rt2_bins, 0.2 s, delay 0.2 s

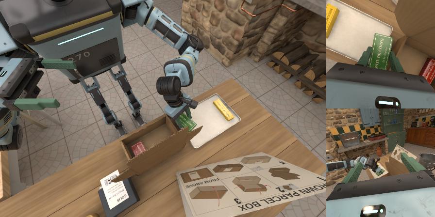R 436 -91 1243, 50 86 -7, 86 -50 10, 110. L 560 216 890, 42 16 -89, 20 -98 -8, 49. Camera 747 -5 1508, -42 24 -88, 53 85 -2

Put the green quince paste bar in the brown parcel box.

0 128 128 128 128 128 128 0 133 94 132 135 130 113 162
